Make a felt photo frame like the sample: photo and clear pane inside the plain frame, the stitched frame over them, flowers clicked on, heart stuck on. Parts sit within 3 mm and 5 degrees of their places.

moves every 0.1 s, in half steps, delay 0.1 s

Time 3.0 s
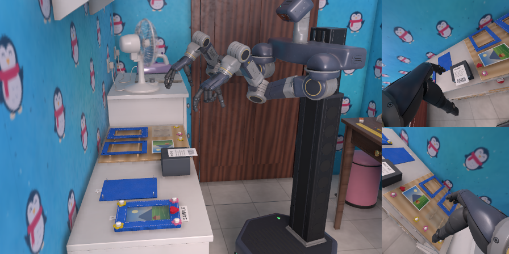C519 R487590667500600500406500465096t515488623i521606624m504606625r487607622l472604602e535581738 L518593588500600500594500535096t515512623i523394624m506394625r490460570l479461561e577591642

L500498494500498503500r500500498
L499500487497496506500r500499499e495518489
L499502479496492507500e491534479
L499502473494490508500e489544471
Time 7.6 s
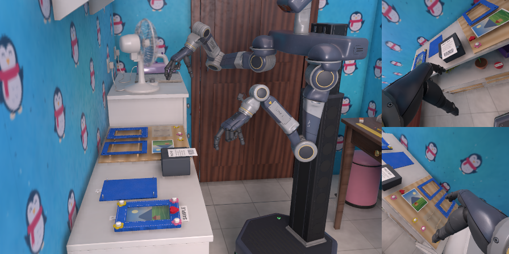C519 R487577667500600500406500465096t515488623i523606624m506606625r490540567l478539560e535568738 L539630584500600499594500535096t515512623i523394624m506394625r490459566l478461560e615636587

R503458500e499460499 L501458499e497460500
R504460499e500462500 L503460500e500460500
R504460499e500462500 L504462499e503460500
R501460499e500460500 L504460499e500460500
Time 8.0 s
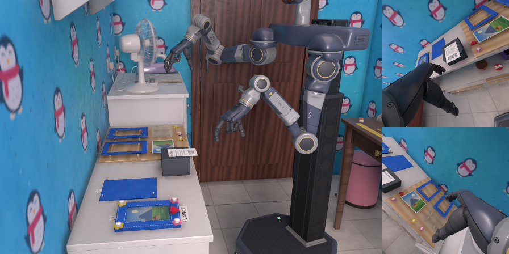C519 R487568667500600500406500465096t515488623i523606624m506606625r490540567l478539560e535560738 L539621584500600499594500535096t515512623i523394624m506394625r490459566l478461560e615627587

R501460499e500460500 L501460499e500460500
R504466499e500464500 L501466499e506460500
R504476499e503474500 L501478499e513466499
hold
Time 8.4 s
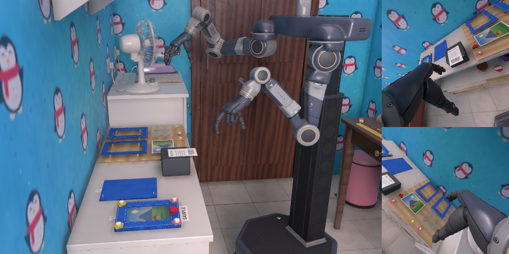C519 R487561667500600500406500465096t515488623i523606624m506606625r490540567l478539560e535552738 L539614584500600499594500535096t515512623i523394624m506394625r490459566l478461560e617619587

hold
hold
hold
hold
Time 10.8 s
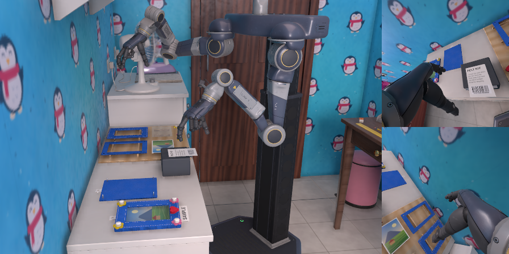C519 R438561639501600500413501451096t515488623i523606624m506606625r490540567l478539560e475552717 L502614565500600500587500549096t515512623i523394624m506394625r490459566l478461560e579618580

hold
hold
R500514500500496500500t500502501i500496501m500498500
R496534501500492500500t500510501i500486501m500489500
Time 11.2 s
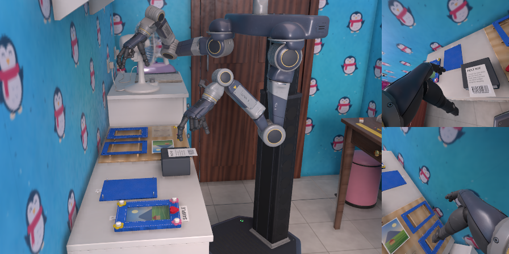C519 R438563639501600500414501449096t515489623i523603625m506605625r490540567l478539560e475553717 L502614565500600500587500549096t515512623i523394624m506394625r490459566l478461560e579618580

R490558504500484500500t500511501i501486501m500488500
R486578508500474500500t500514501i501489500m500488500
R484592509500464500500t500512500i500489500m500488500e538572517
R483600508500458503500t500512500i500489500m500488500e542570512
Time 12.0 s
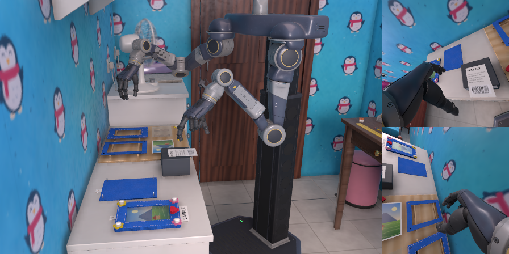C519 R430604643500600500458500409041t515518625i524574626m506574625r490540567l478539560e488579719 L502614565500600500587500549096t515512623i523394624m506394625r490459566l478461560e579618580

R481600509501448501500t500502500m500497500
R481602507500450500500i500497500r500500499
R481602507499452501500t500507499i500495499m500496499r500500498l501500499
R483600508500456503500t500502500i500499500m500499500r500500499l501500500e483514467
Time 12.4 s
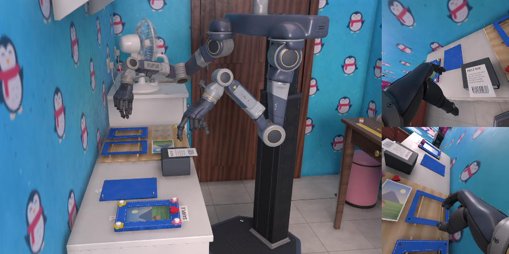C519 R426624644501600500489500401037t515520624i524571625m507572625r490540566l479539559e487585713 L502614565500600500587500549096t515512623i523394624m506394625r490459566l478461560e579618580

R486594508500464503500t500501500i500501500m500501500e481508468
R489584505500474503500r500500501
R494560503501486501500m500501500
R500536500
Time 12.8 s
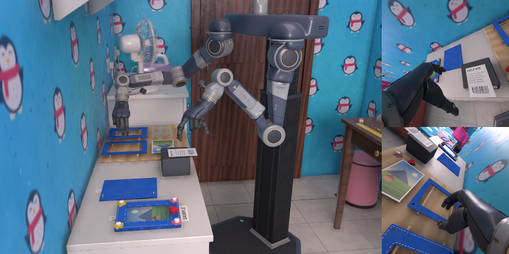C519 R423642646501600500509500400036t515521624i524572625m507573625r490540566l479539560e484587707 L502614565500600500587500549096t515512623i523394624m506394625r490459566l478461560e579618580

R503516500
R503504500
hold
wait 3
R503496500
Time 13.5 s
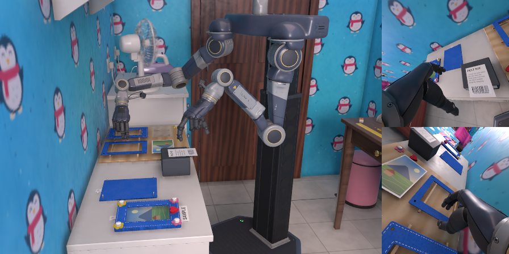C519 R423644646500600500509500400036t515521624i524572625m507573625r490540566l479539560e485588706 L502614565500600500587500549096t515512623i523394624m506394625r490459566l478461560e579618580

R504494499
hold
hold
hold
R501508499499498501500
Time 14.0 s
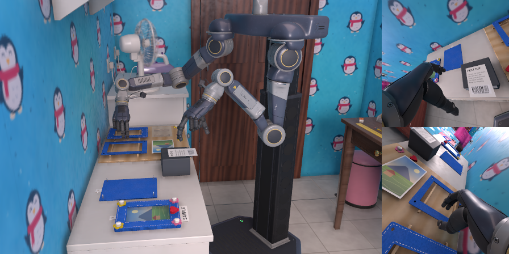C519 R423644645500600500509500400036t515521624i524572625m507573625r490540566l479539560e485588706 L502614565500600500587500549096t515512623i523394624m506394625r490459566l478461560e579618580

R500520500
R500526500
R500528500t500505500i500495500m500496500
R501524499m500495500
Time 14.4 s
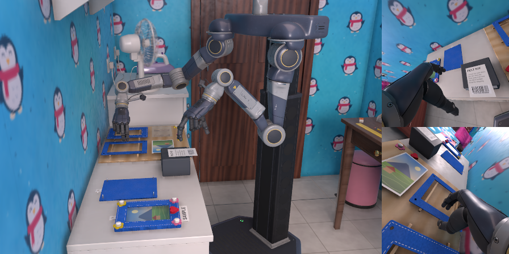C519 R423648646500600500510500401036t515521624i524572625m507573625r490540566l479539560e485590704 L502614565500600500587500549096t515512623i523394624m506394625r490459566l478461560e579618580

R501516499t500505500i500495500m500495500
R503506500t500505500i500494500m500495500
Rt500504500i500495500m500495500
R503498500t500504500i500494500m500495500
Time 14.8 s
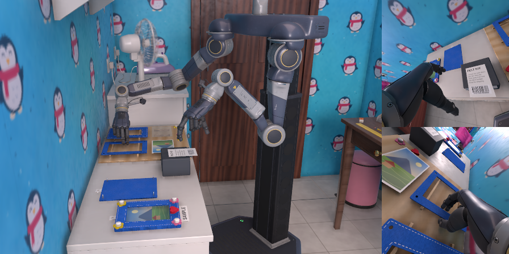C519 R423652646500600500510500401021t515528625i524564626m507565625r490540566l479539560e485590704 L502614565500600500587500549096t515512623i523394624m506394625r490459566l478461560e579618580

Rt500499500i500499500m500495500
Rt500501500i500498500m500499500
Rt500508498i499496499m500498499r500500499l500500499
Rt501514496i499493498m499497498r500500497l500500497
Rt501516495i499492497m499494497
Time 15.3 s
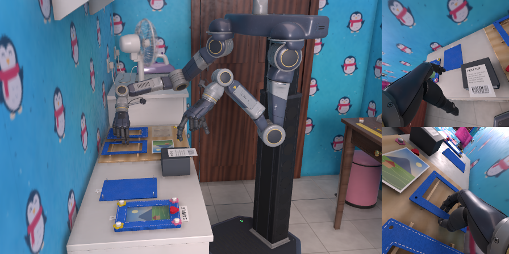C519 R423652646500600500510500401019t515529624i524562626m506563625r490540565l479539558e485590704 L502614565500600500587500549096t515512623i523394624m506394625r490459566l478461560e579618580

Rr500500497l501500497
Ri499491497m500493497r500500497l501501498
Rr500500497l501501498
R503488500r500500497l500500498
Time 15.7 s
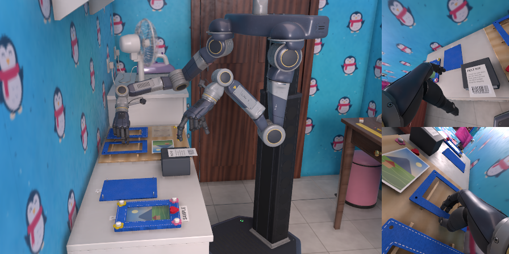C519 R423652646500600500510500401017t515530624i524562625m506563625r490540561l479540555e485590704 L502614565500600500587500549096t515512623i523394624m506394625r490459566l478461560e579618580

R503474500
R501452499r500500497l500500498e491482514
R503432494e490474518
R508410485e487472515
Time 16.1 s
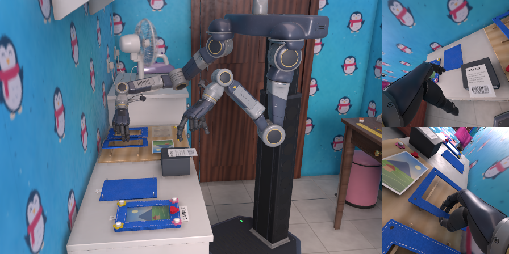C519 R422644645500600500510500401016t515530624i524561625m506562625r491540559l479540553e484587707 L502614565500600500587500549096t515512623i523394624m506394625r490459566l478461560e579618580

R512398469t502514496i498493498m500494498r499501499l500501499e481470509
R520414440e475474494
R527438412e471482475
R531466393r500501499l500501499e471492461
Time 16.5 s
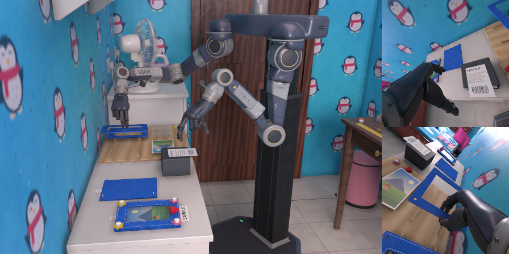C519 R425626636500600500510500401016t515530624i524561625m507562625r490541557l479541552e480582706 L502614565500600500587500549096t515512623i523394624m506394625r490459566l478461560e579618580

R533486389e472498453
R534496388e472498444
R534498388r500502499e472496438
R534498388t500503500i500498500m500498500e474494434
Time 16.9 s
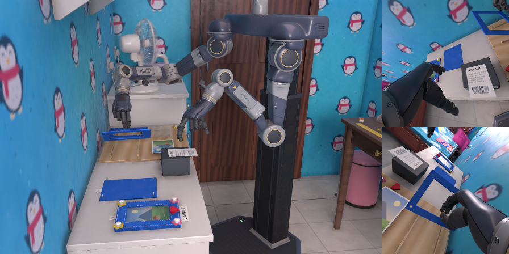C519 R432623612500600500510500401000t516543620i523555623m506556623r490541557l478542551e474581694 L502614565500600500587500549096t515512623i523394624m506394625r490459566l478461560e579618580

R534498388t499493504i501501502m500500503r500498510l501497508e475492427
R534498388t499494504i501500502m500500503e478490422
R534498388t499497503i501498501m500498502e481488419
R530500400t499502501i500495500m500495500e487488425
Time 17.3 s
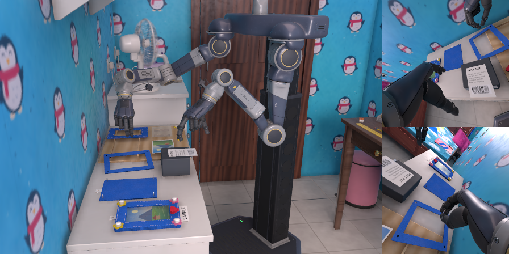C519 R439623587500600500510500401003t515538624i524555626m506556626r490540565l479539558e469579678 L502614565500600500587500549096t515512623i523394624m506394625r490459566l478461560e579618580

R517500445t500505500m500495500
Rt500502499i500499499m500499499
Rt501507498i499496499m500496498r500501499l500501499
Rt501513496i499494498m499494497r500500497l500500498
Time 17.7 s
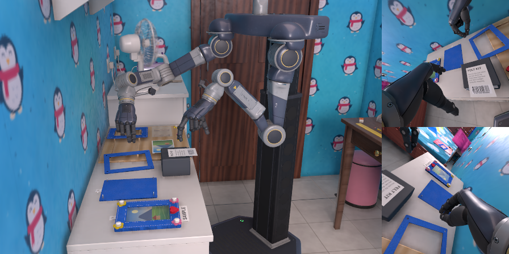C519 R442623577500600500510500401000t515541624i524551625m506552625r490540566l479539559e468578673 L502614565500600500587500549096t515512623i523394624m506394625r490459566l478461560e579618580

Rt501514495i498492498m499493497l501500497
Rt500505498i499497499m500497499r500500497l501501497
R501500501t500502499i499499499m500499499l501500498
R498506516t500496500i500504500m500505500l501500500
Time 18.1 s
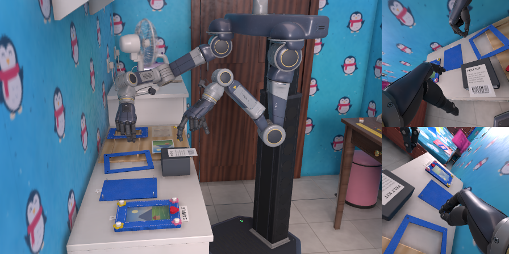C519 R441623577500600500510500401000t515542624i524550625m506550625r490540563l479540556e468578673 L502614565500600500587500549096t515512623i523394624m506394625r490459566l478461560e579618580

R491512534503498500500t500487501i501512501m500515501r500500502l500500502
R481524559507494502500t500480500i501519500m500519501l500500502
R472534578510490502500t500482500i500514500m500517500r500500502
R469540590513488502500i499511500m500509500r500500502l500500502e506504536
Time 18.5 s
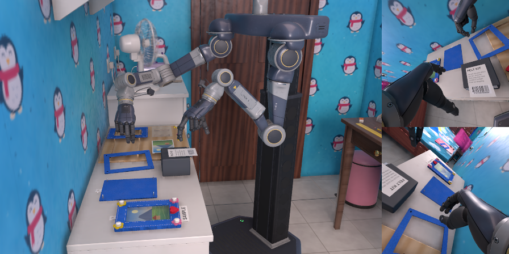C519 R438627586499600503513503401023t515528624i524565626m506566625r490540564l479539557e469580679 L502614565500600500587500549096t515512623i523394624m506394625r490459566l478461560e579618580

R468544594514488500500t500496500e503498533
R471550588513488502500l500500502
R475552573510490502500
R486546546507494502500
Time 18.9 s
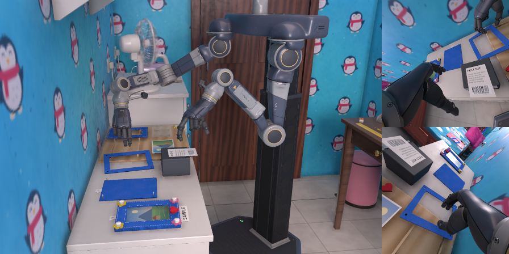C519 R431638606497599512522512403036t515521624i523572626m506572625r490540566l479539559e471581685 L502614565500600500587500549096t515512623i523394624m506394625r490459566l478461560e579618580

R495534521
R500518506
hold
hold
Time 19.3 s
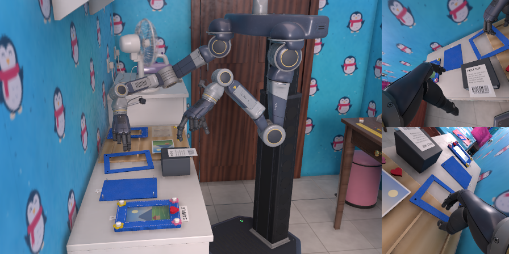C519 R429644611497599514523514404036t515521624i523572626m506572625r490540566l479539560e472583685 L502614565500600500587500549096t515512623i523394624m506394625r490459566l478461560e579618580

hold
R503514500
R503530500t500504500i500494499m500496500
R504534499t500505500i500493499m500495500
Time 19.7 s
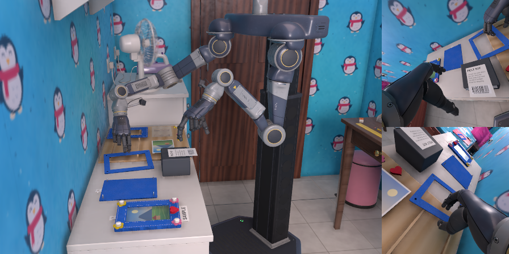C519 R430647611497599514523514404034t515522624i523571626m506572625r490540566l479539560e473584684 L502614565500600500587500549096t515512623i523394624m506394625r490459566l478461560e579618580

R501526499t500505500m500495500
R503514500t500504500i500496500m500495500
Rt500504500i500496500m500495500
Rm500495500
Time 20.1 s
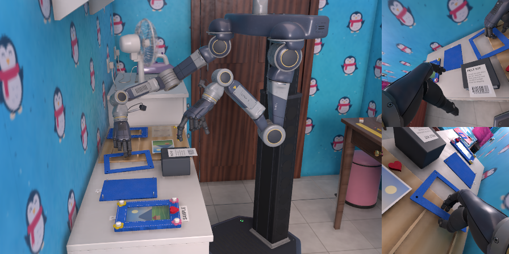C519 R430651610497599514523514404022t515527624i523564625m506565625r490540566l479539560e474586683 L502614565500600500587500549096t515512623i523394624m506394625r490459566l478461560e579618580

Rt500504500i500496500m500495500
Rt500499500i500501500m500494500
Rt500505499i500499500m500498499l500500499
Rt501511497i500496498m500496497r500500498l500500497
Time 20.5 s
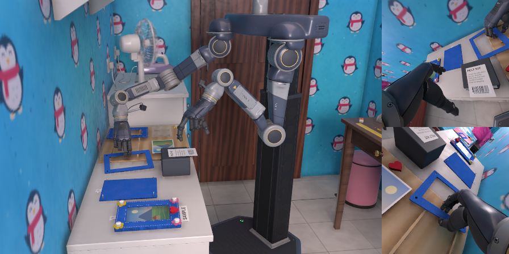C519 R430651610497599514523514404020t515527625i523563625m506561626r490540566l479539560e474586683 L502614565500600500587500549096t515512623i523394624m506394625r490459566l478461560e579618580

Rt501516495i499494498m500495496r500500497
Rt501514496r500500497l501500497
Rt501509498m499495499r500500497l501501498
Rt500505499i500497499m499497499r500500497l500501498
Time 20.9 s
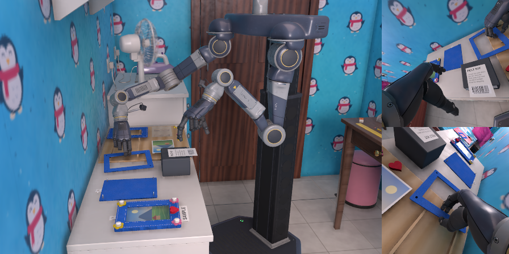C519 R430651610497599514523514404016t515530624i523562625m507561625r490540562l479540556e474586683 L502614565500600500587500549096t515512623i523394624m506394625r490459566l478461560e579618580

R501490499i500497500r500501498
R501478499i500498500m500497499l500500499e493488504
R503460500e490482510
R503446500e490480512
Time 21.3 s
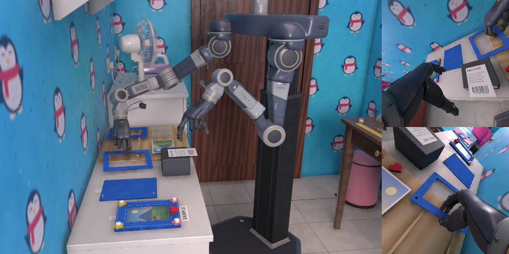C519 R430647610496599514523514404011t515533623i523560625m506559624r490541560l479540555e472584685 L502614565500600500587500549096t515512623i523394624m506394625r490459566l478461560e579618580

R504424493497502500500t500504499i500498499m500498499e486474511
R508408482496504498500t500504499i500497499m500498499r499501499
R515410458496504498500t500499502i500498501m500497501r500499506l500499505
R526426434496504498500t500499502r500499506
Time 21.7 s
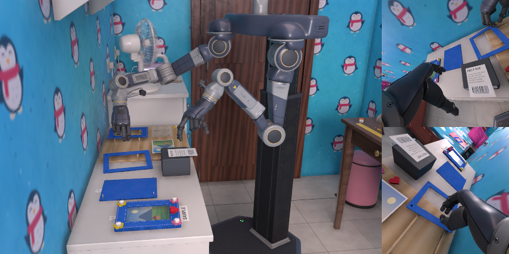C519 R432627604497599511521511403006t515536623i523558625m506556625r490540563l479539557e469578686 L502614565500600500587500549096t515512623i523394624m506394625r490459566l478461560e579618580

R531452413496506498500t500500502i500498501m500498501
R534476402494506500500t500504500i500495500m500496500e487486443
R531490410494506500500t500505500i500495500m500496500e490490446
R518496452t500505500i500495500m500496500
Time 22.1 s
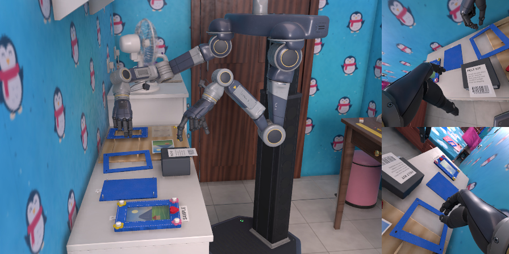C519 R437622586498600508517508402000t515539624i523554626m506553625r490540566l479539559e466575675 L502614565500600500587500549096t515512623i523394624m506394625r490459566l478461560e579618580

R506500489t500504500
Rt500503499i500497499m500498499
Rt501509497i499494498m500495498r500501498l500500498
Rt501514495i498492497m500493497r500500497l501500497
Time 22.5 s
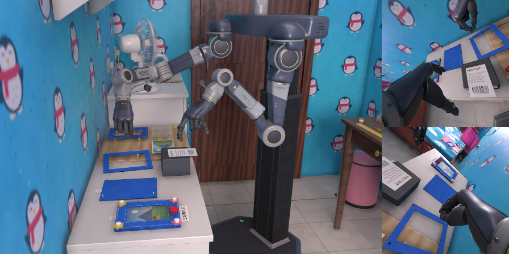C519 R438622585498600508517508402000t515542624i524550625m506550625r490540565l479539558e466575674 L502614565500600500587500549096t515512623i523394624m506394625r490459566l478461560e579619580

Rt500506498i499496499m500497499r500500497
R500502506t500503499i500499500m500500499
R495508518t500494500i501507501m500509501r500500501l500500501
R490520537503498500500t500483500i500517500m501519501r500500502l500500502
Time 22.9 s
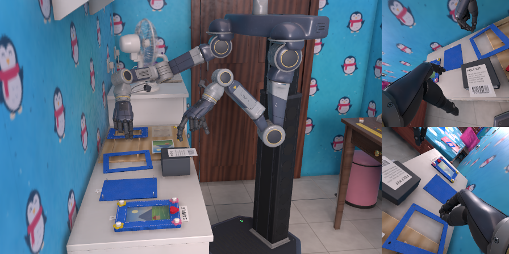C519 R437623586498600508517508402000t515541624i524552626m507552625r490540563l479539557e467576675 L502614565500600500587500549096t515512623i523394624m506394625r490459566l478461560e579619580

R484532556504498502500t500481501i500519500m500515501
R480542572504498502500m499513500r500500502l500500502
R477550580506496500500t500493500i500507500e512514539
R477554577507496502500
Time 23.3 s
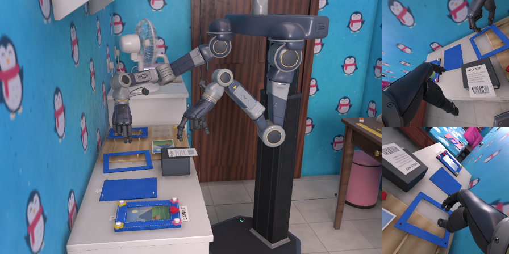C519 R432632601498599511519511402032t515523625i524570626m506570625r490540566l479539559e469579683 L502614565500600500587500549096t515512623i523394624m506394625r490459566l478461560e579619580

R480554566507496502500
R487548545
R494538522
R500524508
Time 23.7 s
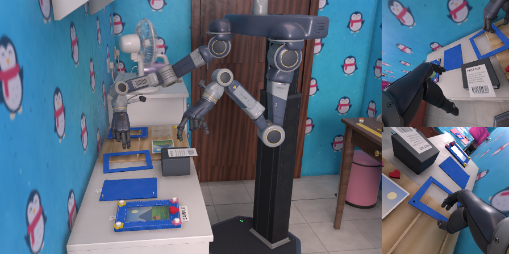C519 R429643611497599514521514403034t515522624i524571626m506571625r490540566l479539560e472583686 L502614565500600500587500549096t515512623i523394624m506394625r490459566l478461560e579619580

hold
hold
hold
R501508499493500498500
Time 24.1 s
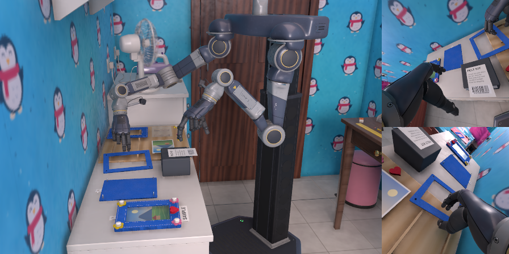C519 R429644612497599514521514403034t515522624i524571626m506571625r490540566l479539560e472583686 L502614565500600500587500549096t515512623i523394624m506394625r490459566l478461560e579619580

R503518500486500497500
R503524503483500497500
R500526503483500497500t500505500i500494500m500496500
R501522501487500498500t500506500i500493500m500495500
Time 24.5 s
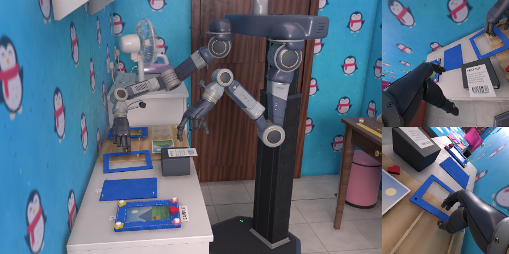C519 R429649611500600502521502402032t515523624i524570626m506570625r490540566l479539560e476588687 L502614565500600500587500549096t515512623i523394624m506394625r490459566l478461560e579619580

R503516500i500493500m500495500
R503508500t500505500i500493499m500495500
Rt499504500i500493499m500495500
Rt500499500i500498500m500495500
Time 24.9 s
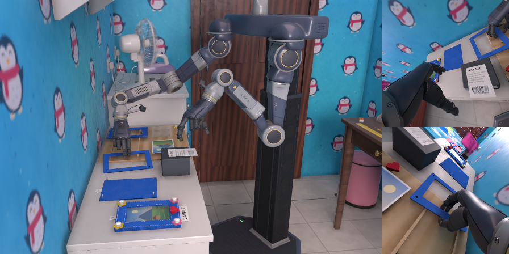C519 R429652611500600500521500402020t515528625i525563626m506564626r490540566l479539560e477590687 L502614565500600500587500549096t515512623i523394624m506394625r490459566l478461560e579619580

Rm500494500
Rt500506499i499496499m500499499
Rt501513497i499494498m500497498r500500498l500500498
Rt501518495i498492497m500495497r500500497
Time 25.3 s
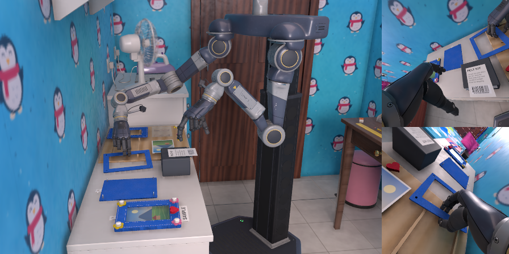C519 R429652611500600500521500402019t515528625i524561626m506562625r490540566l479539559e477590687 L502614565500600500587500549096t515512623i523394624m506394625r490459566l478461560e579619580

Rm500494497l501500497
Ri498491497m500493497r500500497
Rr500500497l501501497
R501496499
R501490499r500500497l500500498
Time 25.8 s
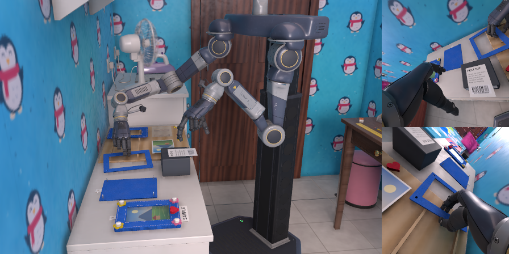C519 R429652611500600500521500402018t515529624i524562626m506562625r491540561l479540555e477590687 L502614565500600500587500549096t515512623i523394624m506394625r490459566l478461560e579619580

R503484500l500500498
R503478500r500500497l500500498
R503472500e491486505
R501466499
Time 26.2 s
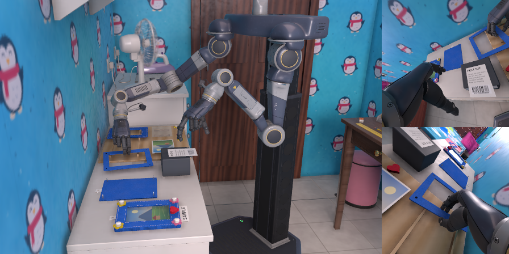C519 R429648611500600500521500402018t515529624i524562626m506562625r491540558l479540553e476588688 L502614565500600500587500549096t515512623i523394624m506394625r490459566l478461560e579619580

R501464499r499501499l500501499
R503468500
R503474500
R503484500r500501499l500501499
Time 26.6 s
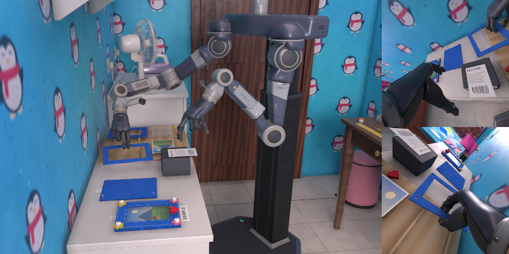C519 R429641611500600500521500402018t515529624i524562626m506562625r490541557l479541552e475586689 L502614565500600500587500549096t515512623i523394624m506394625r490459566l478461560e579618580

hold
hold
Rr500502499
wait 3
R503500500
hold
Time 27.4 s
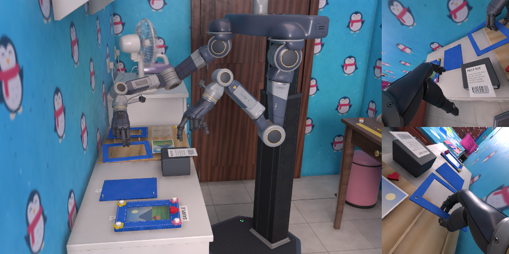C519 R429641611500600500521500402018t515529624i524562626m506562625r490543556l478542551e475586690 L502614565500600500587500549096t515512623i523394624m506394625r490459566l478461560e579618580

hold
hold
R503488500
R503478497500502500500
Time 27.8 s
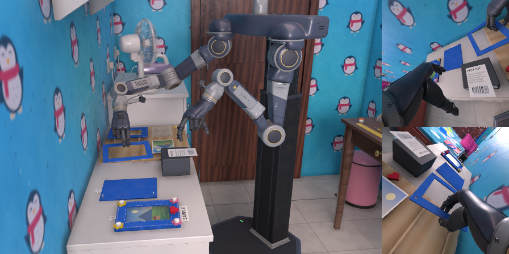C519 R429640611500600500521500402018t515529624i524562626m506562625r490543556l478542551e475586690 L502614565500600500587500549096t515512623i523394624m506394625r490459566l478461560e579618580

R508470482
R514470462497502500500
R523474434496504498500e485490473
R531482413496506498500e484492460
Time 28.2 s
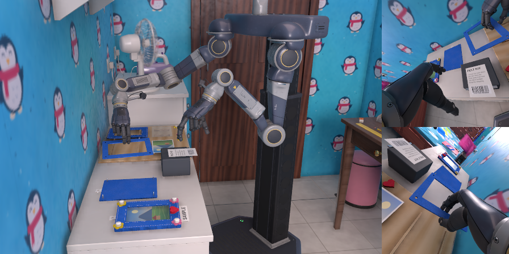C519 R431634603500600499519498402018t515529624i524562626m506562625r490543556l478542551e473584687 L502614565500600500587500549096t515512623i523394624m506394625r490459566l478461560e579619580

R535490401494506500500e489498447
R535496398494506500500e493500443
R537498399493508498500e495500439
R537500399492508500500e498500436
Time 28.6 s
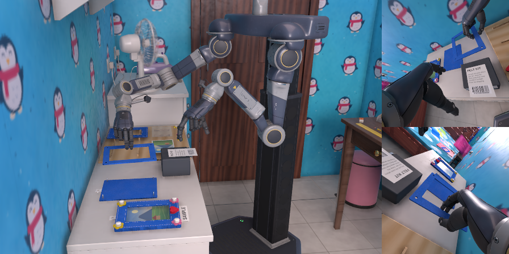C519 R439633581501600495514495401018t515529624i524562626m506562625r490543556l478542551e471584675 L502614565500600500587500549096t515512623i523394624m506394625r490459566l478461560e579619580

R535506401493506501500e502500432
R534518405494506500500e505500429
R528536422494506500500
R520552445496504501500
